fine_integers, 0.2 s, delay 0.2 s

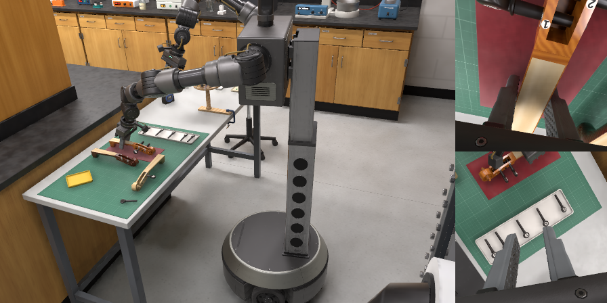R 508 -47 1107, 38 19 -90, 83 -51 24, 27. L 706 99 829, 35 -7 -93, 18 98 -1, 27. Base. Camera -164 1629 1759, 20 -84 -51, -98 -21 -4
50768,-4709,110703,26158,15420,6788,2720,70600,9918,82864,2539,27691,-579,2718,0,0,0

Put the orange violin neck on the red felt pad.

50763,-4717,110699,26160,15421,6785,2720,70604,9907,82842,2528,27696,-566,5518,1,2,-2
